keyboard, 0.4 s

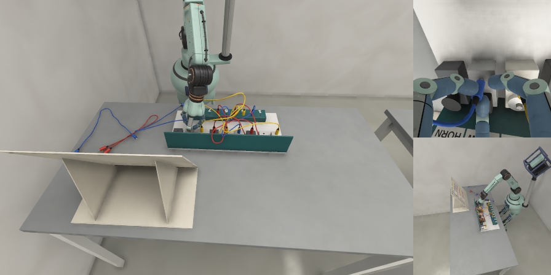R -85 627 625, -22 97 -12, 75 9 -65, 15, tips 0 -14 132, 15 9 141, -13 8 133. Base. Camera 688, -2 74 67, 100 2 0

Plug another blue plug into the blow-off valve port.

> f6 x15
